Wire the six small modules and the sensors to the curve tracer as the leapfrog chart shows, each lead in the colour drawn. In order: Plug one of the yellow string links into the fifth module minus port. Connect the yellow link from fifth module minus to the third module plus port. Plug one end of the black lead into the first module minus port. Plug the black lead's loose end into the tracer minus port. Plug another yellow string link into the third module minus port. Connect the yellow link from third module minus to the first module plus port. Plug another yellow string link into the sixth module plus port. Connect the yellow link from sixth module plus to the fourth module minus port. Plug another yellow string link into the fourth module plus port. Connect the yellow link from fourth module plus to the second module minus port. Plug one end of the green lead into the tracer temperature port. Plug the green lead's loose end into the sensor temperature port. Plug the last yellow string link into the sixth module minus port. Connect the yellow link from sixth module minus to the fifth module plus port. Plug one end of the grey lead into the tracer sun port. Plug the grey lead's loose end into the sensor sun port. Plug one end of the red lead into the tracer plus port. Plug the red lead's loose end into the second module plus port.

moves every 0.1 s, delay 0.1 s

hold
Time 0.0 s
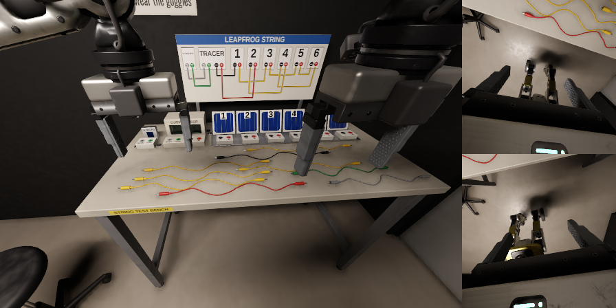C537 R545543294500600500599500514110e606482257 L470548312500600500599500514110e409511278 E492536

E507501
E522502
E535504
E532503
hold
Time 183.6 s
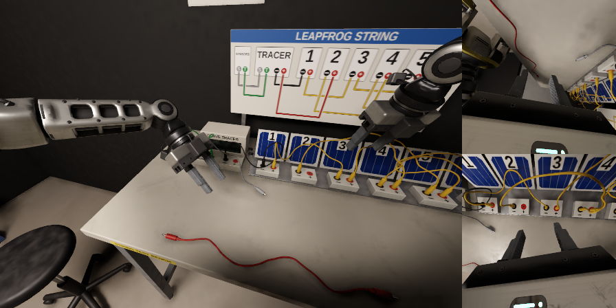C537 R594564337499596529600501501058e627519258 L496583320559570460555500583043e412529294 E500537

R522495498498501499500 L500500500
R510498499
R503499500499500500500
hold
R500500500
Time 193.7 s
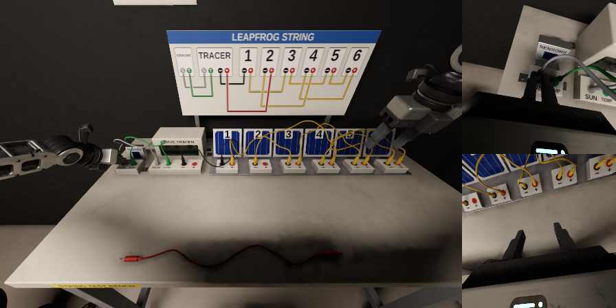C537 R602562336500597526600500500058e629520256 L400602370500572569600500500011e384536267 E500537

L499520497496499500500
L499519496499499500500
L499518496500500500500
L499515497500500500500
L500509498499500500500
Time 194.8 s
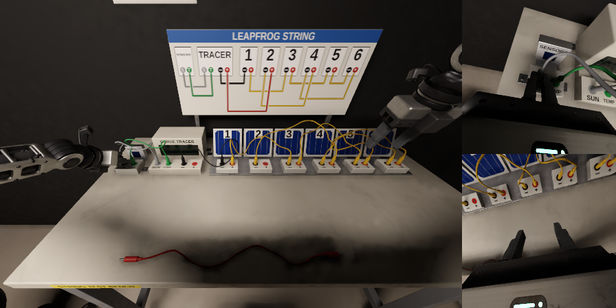C537 R603562336500597526600500500058e629520255 L400602369500569572600500500010e384537265 E500537

L500510499491500500500
L499514499489500500500e508495513
L499517498489500500500e508497513
L499518497491500500500e506498509
Le504501507
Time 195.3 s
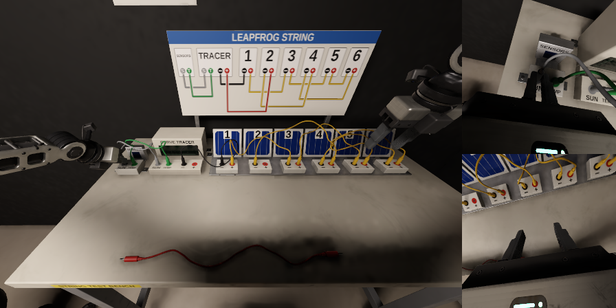C537 R602562336500597526600500500058e628520256 L400602370500576565600500500010e385535269 E500537

hold
hold
hold
hold
L499518497492500500500
L499518498490500500500
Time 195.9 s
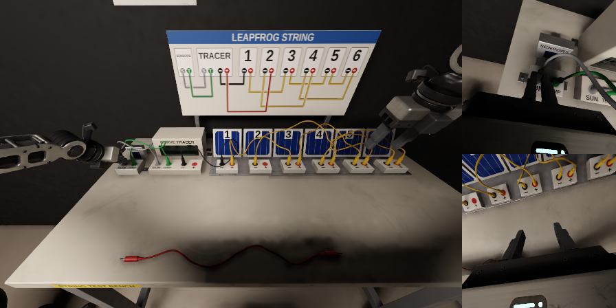C537 R602562336500597526600500500058e629520256 L400603370500577564600500500010e386535270 E500537

L499518497491500500500
L499518497
hold
hold
L498518497498500501500
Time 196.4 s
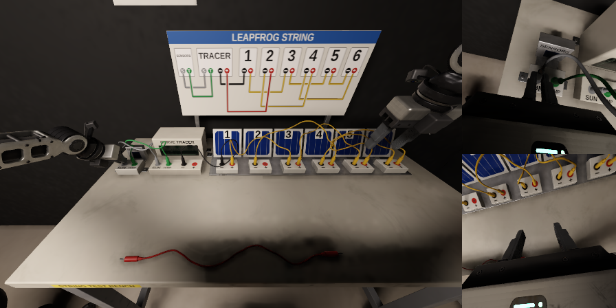C537 R602562336500597526600500500058e629520256 L400603370500580560600499500010e387534271 E500537

L499518496502500501500
L499518496503500500500
L499518495501500500500
hold
L499518496496500500500
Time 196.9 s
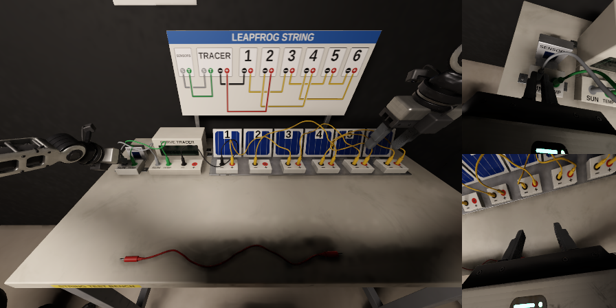C537 R602562336500597526600500500058e629520256 L400603370500574568600500500010e385535269 E500537

hold
hold
L498518495499499500500
L498518495503500500500
L499518495504500500500
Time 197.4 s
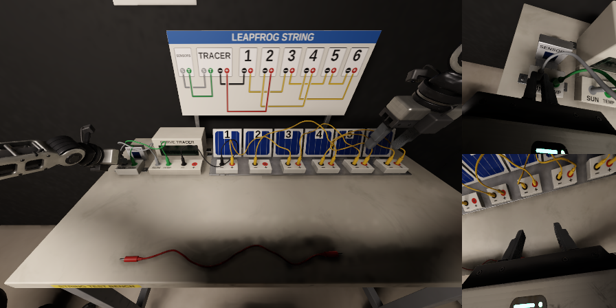C537 R602562336500597526600500500058e628520256 L400603370500571571600500500010e384536268 E500537

L499518495502500500500
L499518495499500500500
hold
hold
L500512497
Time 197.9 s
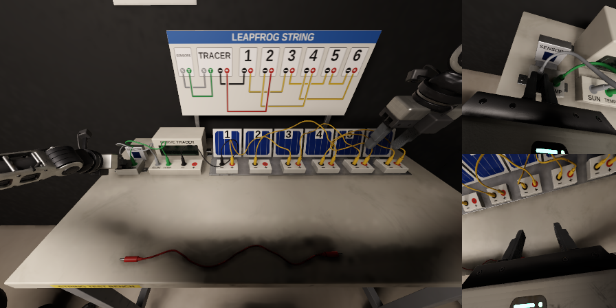C537 R602562336500597526600500500058e629520256 L400604369501565576600500500010e383538264 E500537

L500505498495499500500
R499500501 L501501499495500500500
L501497500496500500500
L501497500497500500500
hold
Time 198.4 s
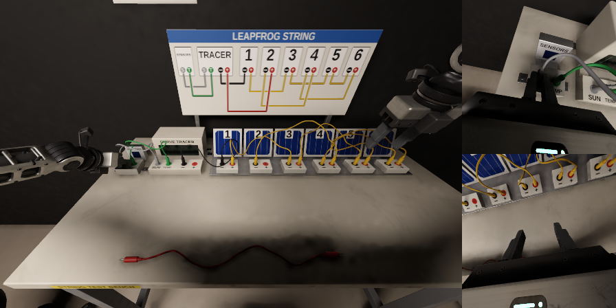C537 R603562336500597526600500500058e629520255 L400604369500569572600500500010e384537265 E500537

L501497500
hold
L501497500501500500510
hold
L500499499500500500507
hold
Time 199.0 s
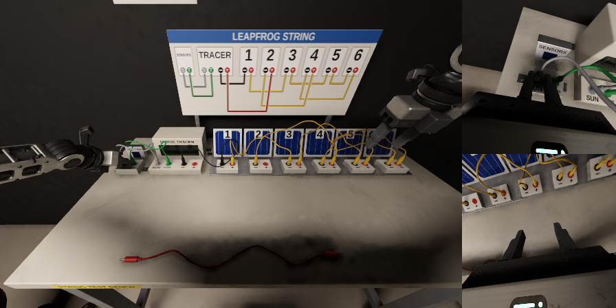C537 R602562336500597526600500500058e629520255 L401603369500569572600500500020e384537265 E500537

L499501497
L500495492
L500488486499500500500
L503483479497502502500e492492481
L507479474495505505503e492490479
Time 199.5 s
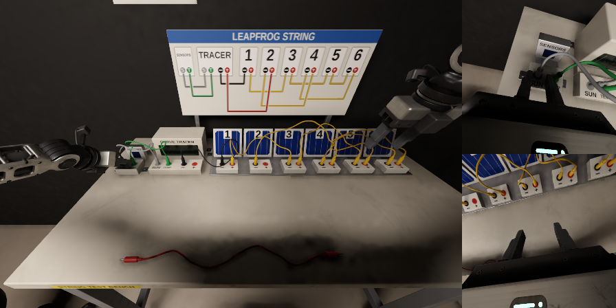C537 R602562336500597526600500500058e629520255 L401599365500570571600500500026e381535259 E500537

L514479470491509509500
L519481468487512513500
L523483468485515515500
L525486467483517516500
L527491465482517517500
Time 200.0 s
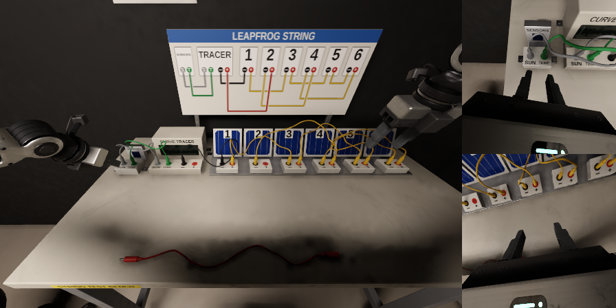C537 R602562336500597526600500500058e629520255 L408589350498581559597516481029e379531254 E500537

L529495464482517518500
L529498462482517518500e510483518
L530500461482517517500e512480520
L530501461482517517500
L530501461482517517500
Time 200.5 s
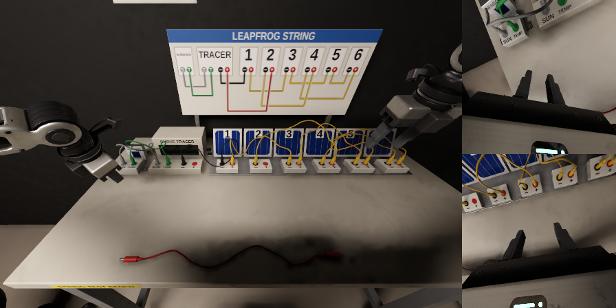C537 R602562336500597526600500500058e629520255 L423586330484593533577533445029e383523260 E500537

L530500461482517517500
L529500461482516518500
L529502461482516518500
L528503463482517517505
L526506465482517517500e547489538
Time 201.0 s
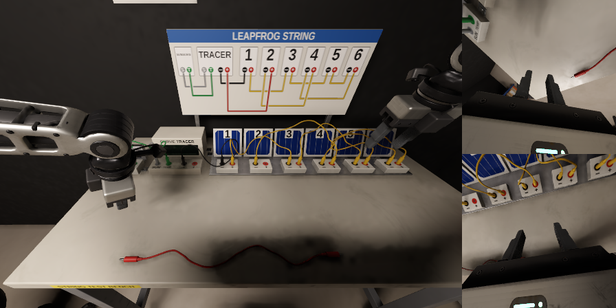C537 R602562336500597526600500500058e629520255 L439586310461591511545530416029e397514278 E500537

L525510467482517517509
L523515470483516516500
L520517474484515515504
L515518479487512512500
L512518485491508509500
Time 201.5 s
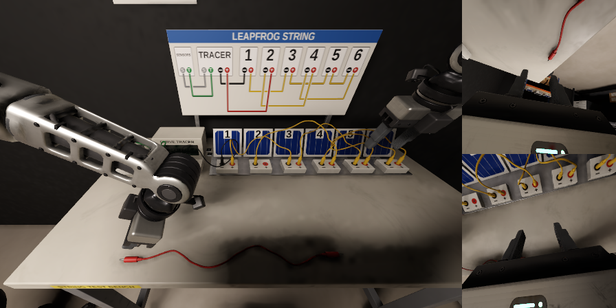C537 R602562336500597526600500500058e629520255 L451593293436577501510509401044e424515297 E500537

L507517492495504505500
L503514497498502502500
L500510499
L500506499
L500503500
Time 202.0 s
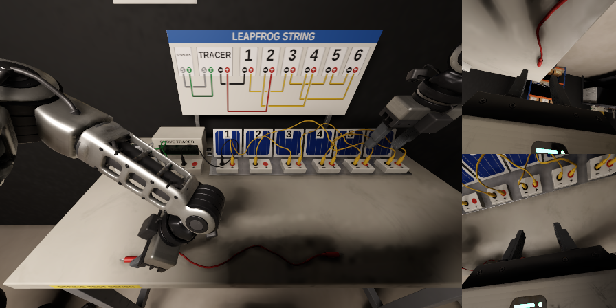C537 R602562336500597526600500500058e629520255 L455601288429570500501500400044e435523302 E500537

hold
hold
hold
L495505500500500500493
L489510500500500500482
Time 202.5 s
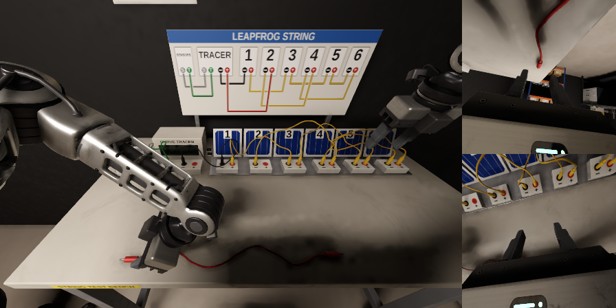C537 R602562336500597526600500500058e629520255 L455601288429571500501501400044e435523302 E500537

L482516500499499499500
L480519501
L484517500
L491513500
L495510500e501504500
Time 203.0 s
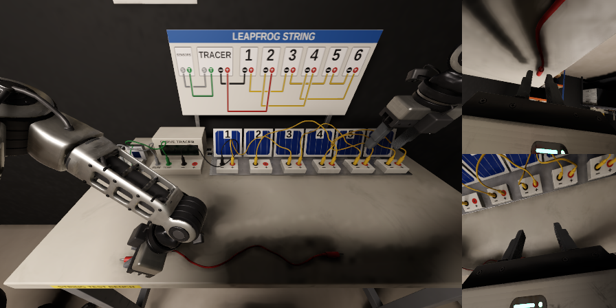C537 R602562336500597526600500500058e629520255 L446610288430571498502500400026e429527301 E500537

L497506500501500500497
L499502500
L500501500
hold
L500501500500500500477
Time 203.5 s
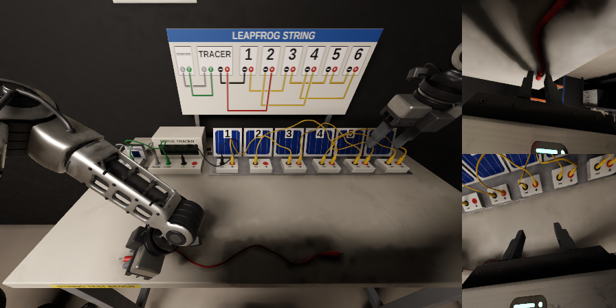C537 R602561336500597526600500500058e629520255 L445611289430571499502500400023e429527301 E500537

hold
L500501501500500500500
hold
hold
hold
L500497501
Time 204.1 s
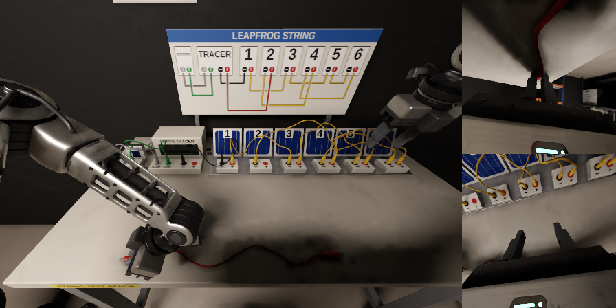C537 R602561336500597526600500500058e629520255 L445611288429571499502500400010e429528301 E500537

L500492502
L501485504502498498500
L503481508505495495500
L506480516508491492500
L509481523512488489500
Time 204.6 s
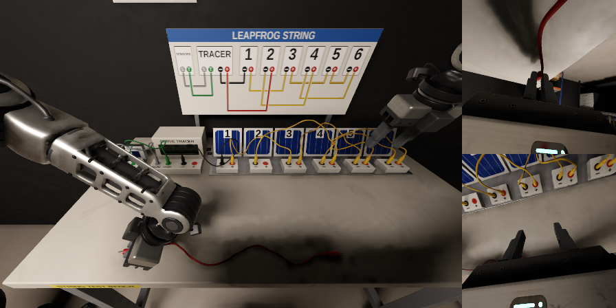C537 R602561336500597526600500500058e629520255 L446605291433575499507505400010e425523299 E500537

L511484529515485486500
L512486532517484484500
L512486534517484483500
L512485534517484483500e480490486
L512485535517483483500
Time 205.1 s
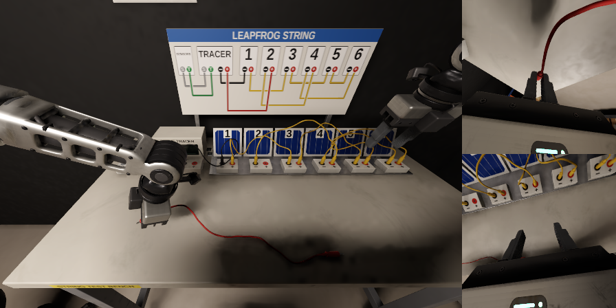C537 R602561336500597526600500500058e629520255 L452596307456589507539526412010e414516292 E500537

L513486535517483483500
L513488535518483483500
L513489536518483483500
L512493537517484483500
L512497538517484483500
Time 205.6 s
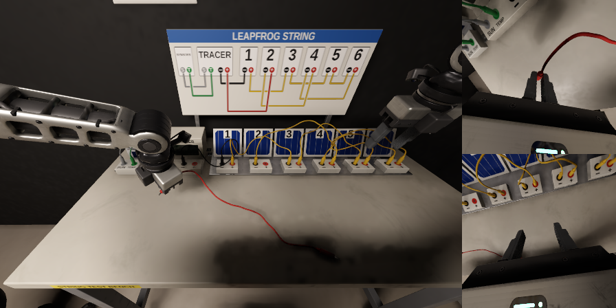C537 R602562336500597526600500500058e629520255 L459590327480594527573532440010e406516287 E500537

L512500538518483483500e498508501
L512500538518483483500
L512500538517484483500
L512501538517484483500
L511502538517484484500
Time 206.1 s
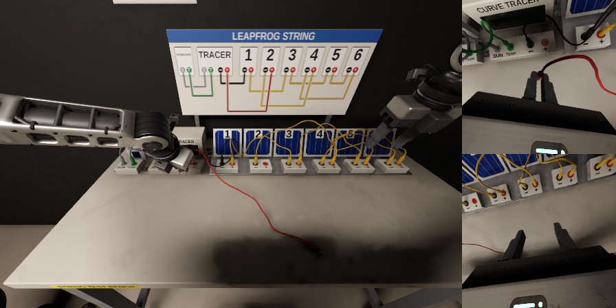C537 R602562336500597526600500500058e629520255 L465589347496585552595519475010e405521288 E500537

L510502538516485485500e508515509
L508504536513488488500
L506507532509492492500
L503510524505496496500
L501511516502498498500
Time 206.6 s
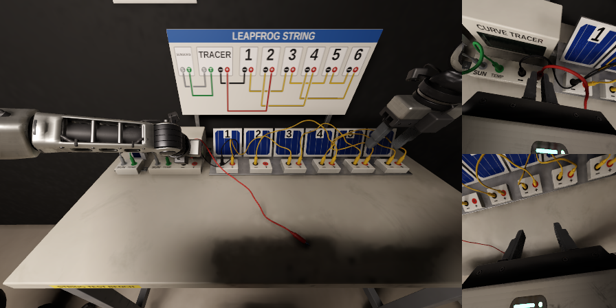C537 R602562336500597526600500500058e629520255 L469592366500572570600501499010e410529293 E500537

L500510508
L501508502
L501505500
L500504500
hold
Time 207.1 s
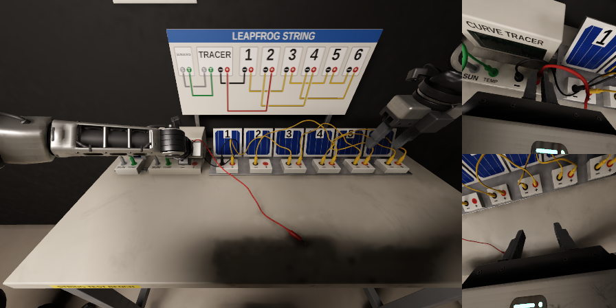C537 R602562336500597526600500500058e629520255 L470596369500571570600500500010e412533294 E500537

hold
hold
hold
hold
hold
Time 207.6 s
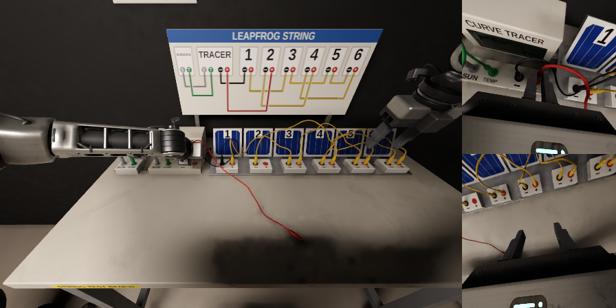C537 R602562336500597526600500500058e629520255 L470596369500571570600500500010e412533294 E500537

hold
hold
L500501499501500500500
L500503499
L500505499
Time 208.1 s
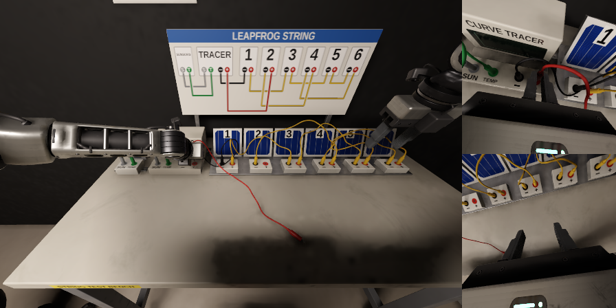C537 R602562336500597526600500500058e629520255 L470596369500570571600500500010e412533294 E500537

L500506500501500500500
L500507499
L500509499e502500501
L499511499498500500500e503502502
L499514499497500500500e503505502
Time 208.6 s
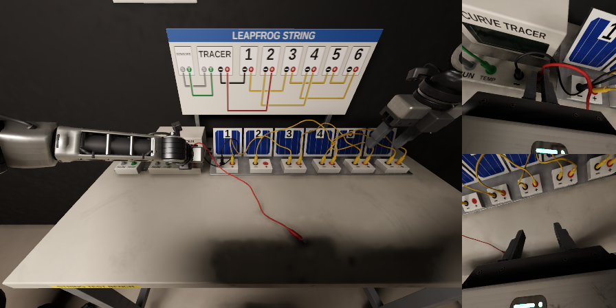C537 R602561336500597526600500500058e629520255 L470599369500570572600500500010e412534295 E500537

L498518498496500500500
L498519497
L498517497498500500500
L499511497500500500500
L499505498
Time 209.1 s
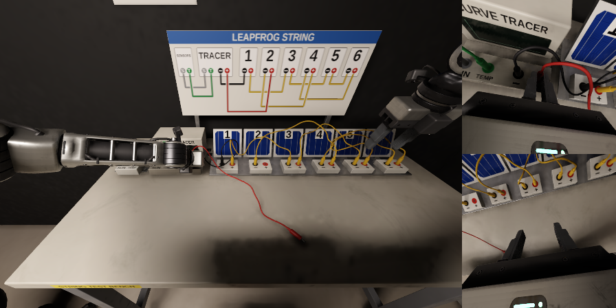C537 R602562336500597526600500500058e629520256 L469603369500569572600499500010e412537295 E500537

L500499500499500501500
L500497500
hold
hold
hold
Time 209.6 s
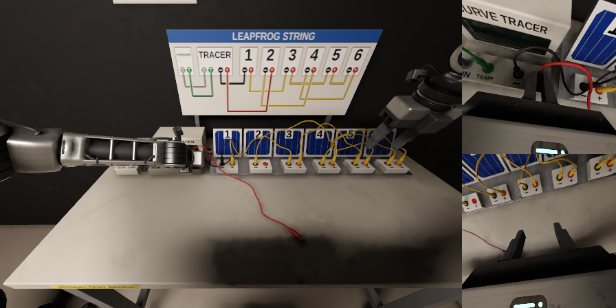C537 R602562336500597526600500500058e629520255 L470603369500570572600500500010e412537295 E500537

hold
hold
hold
L500499500500500500500
hold
